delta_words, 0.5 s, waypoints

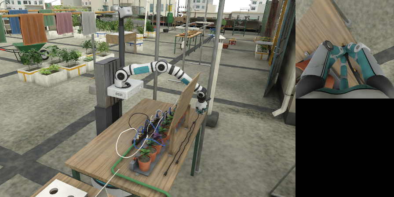R 518 918 1800, 16 93 33, -40 36 -84, 8, tips 0 -8 139, 10 -3 144, 10 9 142, -11 9 142, -10 -3 144. Base. Camera 983, 1 40 92, 100 -3 0

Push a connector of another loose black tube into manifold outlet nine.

R right 3 up 111 away 10 ccw 1 tipright 2 open 18t500516488i457514447m471470457r529472461l543513449
